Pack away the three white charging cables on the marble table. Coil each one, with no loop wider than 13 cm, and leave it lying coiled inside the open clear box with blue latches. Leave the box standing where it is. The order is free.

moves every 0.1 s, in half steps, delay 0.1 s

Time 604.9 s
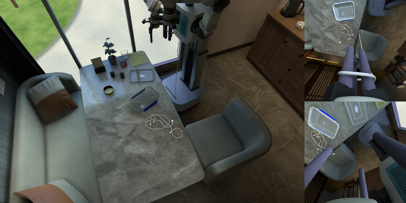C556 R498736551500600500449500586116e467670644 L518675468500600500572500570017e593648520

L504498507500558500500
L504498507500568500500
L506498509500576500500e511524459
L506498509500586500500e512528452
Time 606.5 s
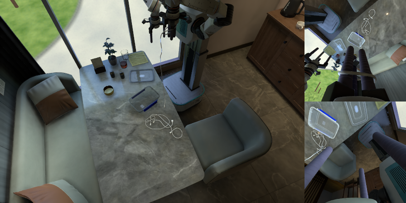C556 R498736551500600500449500586116e467670644 L522674468500600500485500401017e600661501

L502498498500578500500
L500496498500578500500
L500496500498578500500
L500498500498578500500
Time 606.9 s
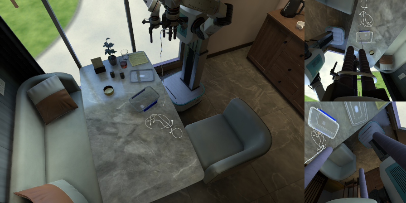C556 R498736551500600500449500586116e467670644 L522674467500600501432501427017e599661501

L500498498500578500500
L498498498500578500500
L496498501500578500500
L496498501500578500500
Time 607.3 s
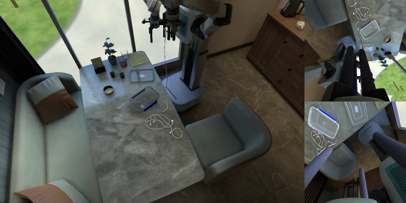C556 R498736551500600500449500586116e467670644 L521674466500600500402500479017e598661501

L497496503500580500500
L495496503498580500500
L495498503498578500500
L495498505500580500500
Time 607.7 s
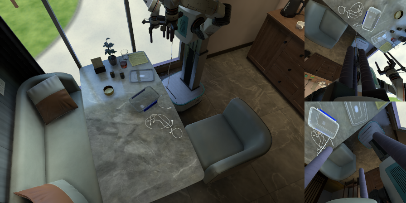C556 R498736551500600500449500586116e467670644 L520674465500600500408501538017e597661501

L495496505500582500500
L495496507500582500500
L496498509500580500500
L498498509500580500500
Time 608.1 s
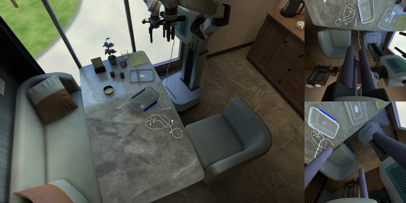C556 R498736551500600500449500586116e467670644 L519674465500600500447500585017e596661501

L498498509500582500500
L498498509500576500500
L498498509500566500500
L500498508500554500500
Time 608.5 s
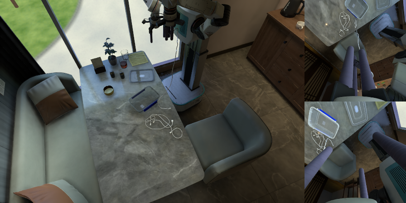C556 R498736551500600500449500586116e467670644 L518674466500600500505500600017e596661500

L500498508500546500500
L501496506500534500500
L501496506500520500500
L501498506500510500500
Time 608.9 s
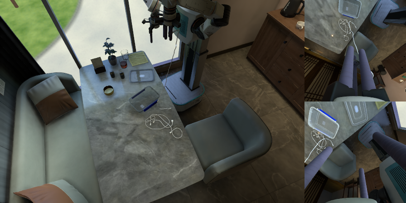C556 R498736551500600500449500586116e467670644 L517674467500600500540500592017e596661500

hold
hold
hold
hold
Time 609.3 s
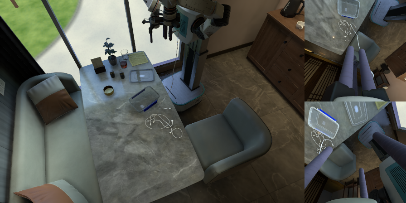C556 R498736551500600500449500586116e467670644 L517675467500600500544500590017e596661500

hold
hold
L501496506500500500490
L500498508509498504510
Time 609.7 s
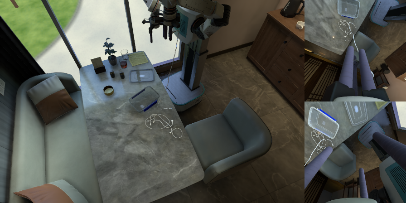C556 R498736551500600500449500586116e467670644 L517675467500600500544500590017e596661500

L499498513523494509500
L496500517545488518500
L491498525565484526500
L490496527578482529490e511552448
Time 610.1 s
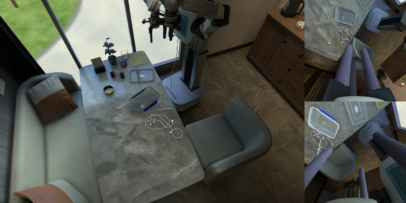C556 R498736551500600500449500586116e467670644 L517675470492598518540486591028e596662499

L490492529586482528500e524574433
L494488526590486525500
L493482524589488523500
L495480524589488521500
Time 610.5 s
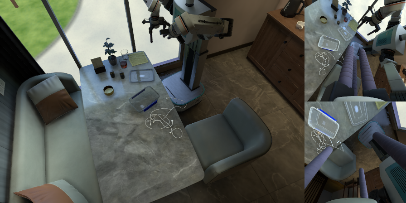C556 R498736550500600500449500586116e467670644 L514673474469566569536441572018e602676487

L499480521593490512500
L501486512594492499500
L499502506584496473500
L501516506570502445500
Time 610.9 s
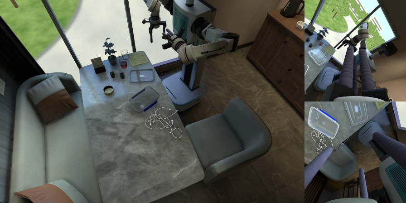C556 R498736551500600500449500586116e467670644 L513670477459506591538410523018e614695478

L502524510552508431500e516518496
L504528509540510423500e508504500
L506528509535512420500e504502501
L508530508535512420500e504504501
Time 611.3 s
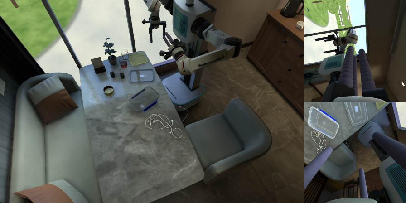C556 R498736551500600500449500586116e467670644 L513675477459486590489403480018e619701477

L508528506536512422500e504502501
L508526506536512422500
L508524506535512420500
L506524509535514420500
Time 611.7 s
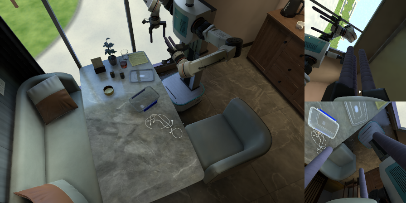C556 R498736551500600500449500586116e467670644 L515682478459486590435435460018e622702477

L506522509536514422500
L506520507534512423500
L508520506534512425500e501490504
L508520506534512425500e501490504
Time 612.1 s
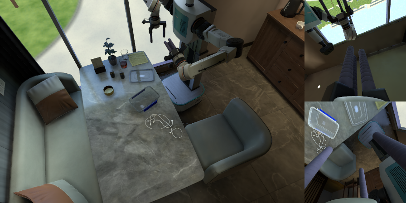C556 R498736551500600500449500586116e467670644 L516687479459486590409496458018e623703477

L506518507534512423500e498492502
L505518505534512425500
L503518505534512425500
L503516505534512423500
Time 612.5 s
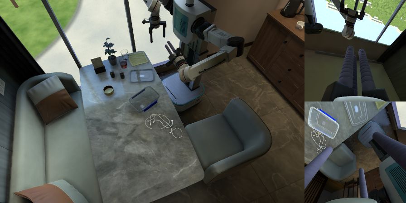C556 R498736551500600500449500586116e467670644 L517692479459485590422556473018e624702478

L503516505535514420500
L503518503535514420500e486482501
L500518502536512422500e484480502
L498516502536512422500
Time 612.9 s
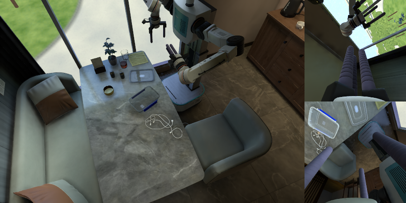C556 R498736551500600500449500586116e467670644 L517697479459486590468595501018e624699479

L498520502535512420500
L497520503535512420500
L497520503535512420500e479486499
L497520503536514422500e477486499
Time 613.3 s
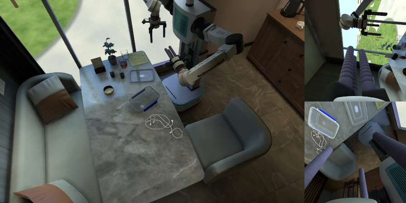C556 R498736551500600500449500586116e467670644 L517701478458486590529592528018e622697479

L496522501536512422500e477490497
L494524501535512420500e477492497
L497524503535512420500e477492497
L497526503535512420500e476496495
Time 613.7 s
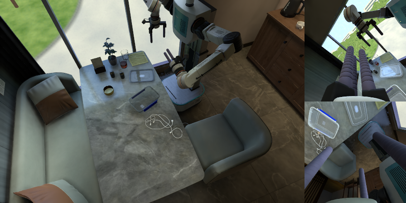C556 R498736551500600500449500586116e467670644 L515707478459486590576548543018e618694479

L497526503538512422500e476498495
L497526503536512422500
L495528503535512420500
L497528503534512423500
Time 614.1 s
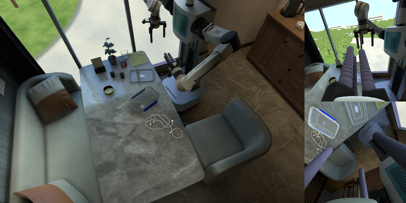C556 R498736551500600500449500586116e467670644 L514713477459486590591484539018e615693479

L498522502527510440500
L501512504516506463500e483498498
L501504506508502482500
hold
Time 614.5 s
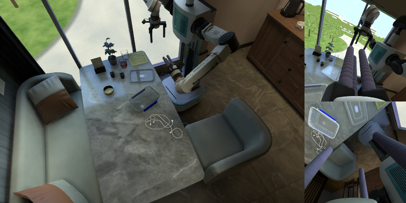C556 R498736550500600500449500586116e467670644 L513718477459486590575439525018e612693479

hold
hold
R499486504 L505506505494500501540
R498474509 L512516509490500500540
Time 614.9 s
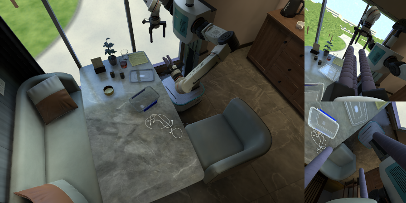C556 R498736551500600500449500586116e467670644 L513719477458486590573436524018e612692479

R497458513 L524532517482498502540
R496448517 L536550525472496504540
R494442518 L546566531462496505540
R494442518 L550576532458498503540e506444534
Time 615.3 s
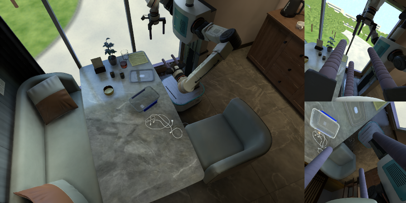C556 R497728552500600500449500586116e469668647 L518726480457497590574442534074e615688481

R493442516 L550580530456500504519
R491444516 L550580530456500504500
R491442516 L552580529454502504500e476432548
R493442516 L554580529454504504500e453424554
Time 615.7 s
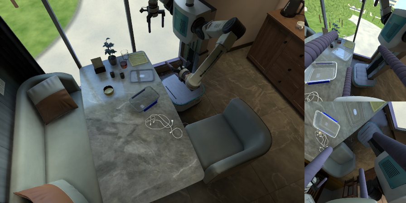C556 R495715555500600500449500586116e472663651 L529744486455524586575458551116e617676490

R494442518 L553578527456504504500e448434553
R491446516 L553578527455506502500e454446549
R494456512 L553578527455508502500e460454548
R498470509 L553578525455508502500e463460545
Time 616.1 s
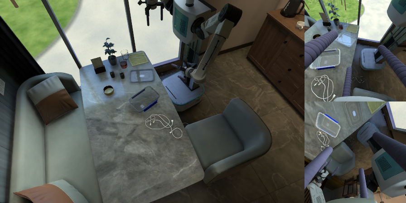C556 R493703558500600500449500586116e477659654 L541762491456550574577479560116e608661503

R499484506 L554578523455508500500e467466542
L552574523455510500500e466470539
L546566522461510499500e454476531
L539556518467508497500e442482525
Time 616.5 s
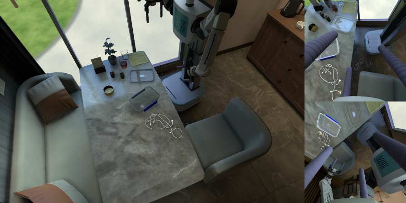C556 R493698559500600500449500586116e479658654 L552780496459572556581501558116e602653512

L527538512477506497500e453490517
L516522509485504499500e469496509
L509508504
L505500503498500498500
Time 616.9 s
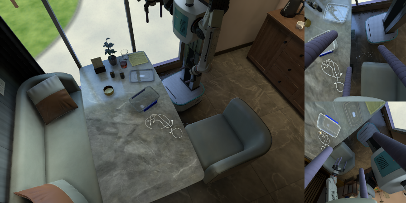C556 R492699559500600500449500586116e479658654 L559789499462581544584510553116e593650516

hold
hold
hold
hold
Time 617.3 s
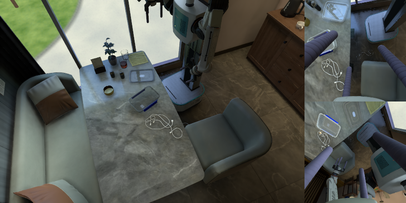C556 R493699559500600500449500586116e479658654 L559790499463582543584510553116e592650517

R501498506 L500498502
R502498508 L500498500
hold
hold
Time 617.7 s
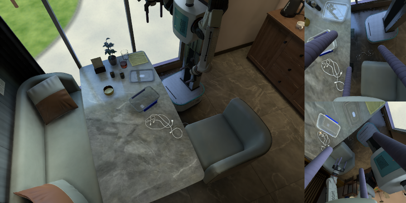C556 R493699560500600500449500586116e479658654 L559790498463582543584510553116e592650516

hold
L501500504
R501504504 L501504504
R501510504e502512498 L500510502e499514496
R501516504e502520498 L500516502e498522500
R501522504e502528498 L501522504e498528500
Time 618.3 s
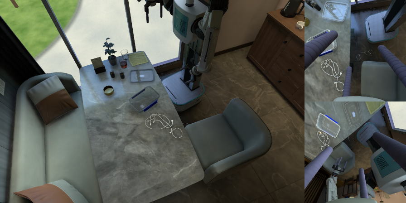C556 R493700560500600500449500586116e478659654 L559791499463582543584510553116e592652516

R501528504e500532498 L501528504e498532498
R501536504e500538498 L500534502e500538498
R501540504e499542496 L500540502e499542496
R501546504e497544497 L500544502e498546492
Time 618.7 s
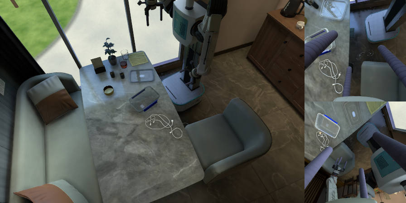C556 R493707560500600500449500586116e479665654 L559798499463582543584510553116e592658516

R501548504e495544497 L501546504e498546490
R501544504e496544499 L501544504e498544492
R501540504e498542498 L500542502e499544494
R501540506e500542498 L500538502e497542497
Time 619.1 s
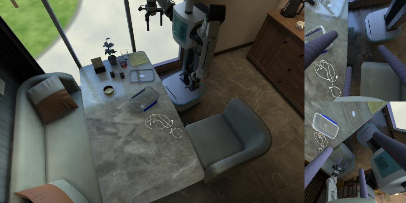C556 R492717560500600500449500586116e478675654 L559809499463582544584510553116e592668515

R503538503e499542496 L501536504e498542498
R501538504e499540496 L501536504e498540498
R501536504e501540496 L500536502e500540498
R501538504e499540496 L500538502e500542498
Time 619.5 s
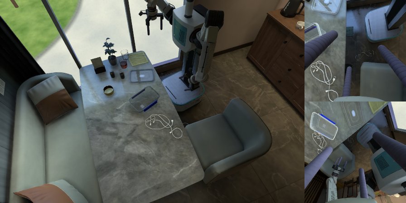C556 R493726560500600500449500586116e478684655 L559818499463582544584510553116e592677514

R501538504e501540496 L500536502e498542498
R501540504e499540496 L500538502e497542497
R501538504e499540496 L500538502e497542497
R501536504e499540496 L501536504e498540498
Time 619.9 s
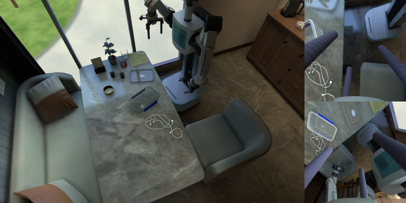C556 R493735560500600500449500586116e478693655 L559826499463582544584510553116e592686514

R500536502e501540496 L501536504e498540500
R501536504e501540496 L502536502e498542500
R501540504e499542496 L502540502e499544496
R501540504e499542496 L500538502e499542496
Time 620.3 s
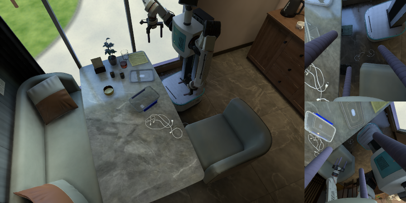C556 R493744560500600500449500586116e478702655 L559835499463582544584510553116e592695515

R501538504e499540496 L500536502e498540498
R501536504e500540498 L500536502e498540498
R501536504e501540496 L501536504e498540498
R501536504e501540496 L501536504e498540498
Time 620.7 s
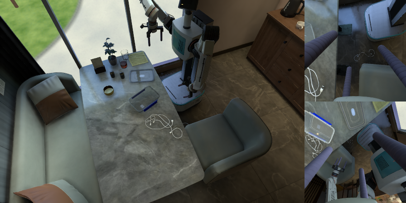C556 R493753560500600500449500586116e478711655 L559844499463582543584510553116e592704515

R502540502e499542496 L500540502e499542496
R500540502e499542496 L500540502e499542496
R501538504e500540498 L500536502e498540498
R501538504e500540498 L500536502e498540498
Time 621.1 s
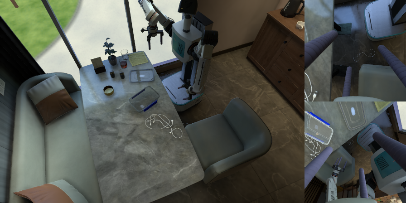C556 R493762560500600500449500586116e478720654 L559853499463582544584510553116e592713514

R501538504e500540498 L500536502e498542498
R501538504e499540496 L500538502e500542498
R500538502e499542496 L500538502e499542496
R500538502e499542496 L500538502e497542497
